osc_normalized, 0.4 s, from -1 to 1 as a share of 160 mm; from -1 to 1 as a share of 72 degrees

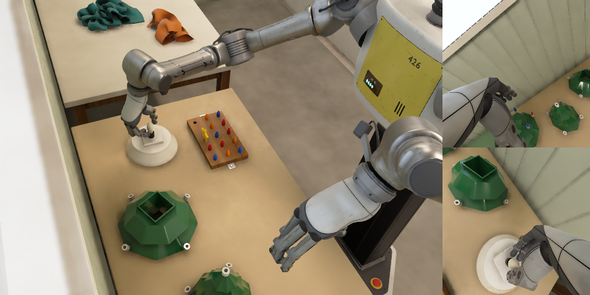R 654 -372 102, -44 -17 -88, 83 31 -47, 27, tips 15 27 134, 26 71 135, 6 71 134, -11 46 61. L 563 300 441, 0 0 -100, -100 0 0, 104, tips 9 10 133, 25 -112 135, 6 -113 135, -11 -113 131. Base. Camera 875 543 1059, -31 -59 -75, -91 41 6

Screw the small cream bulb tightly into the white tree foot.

[-0.011, 0.009, -0.001, -0.001, 0.001, 0.607, 0.38, 0.004, 0.008, 0.007, 0.000, 0.000, 0.000, 0.000, 0.000, 0.000, 0.000, -0.011, 0.046, 0.000, 0.000, 0.000, 0.000, 0.000, 0.000, -1.00, 0.000, 0.000, 0.000, 0.000, 0.000, 0.000, 0.000, 0.000, 0.000, 0.000, 0.000, 0.000, 0.000, 0.000, 0.000]
